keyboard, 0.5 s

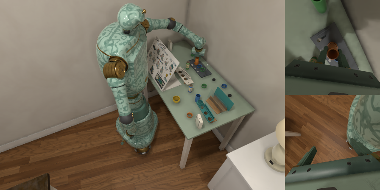R -263 1447 726, -40 91 7, 49 15 86, 110. L 418 1126 1341, 7 99 14, 92 -1 -39, 32. Base. Camera 1956, -6 77 64, 100 8 0

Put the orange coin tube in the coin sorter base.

L> f4 x10
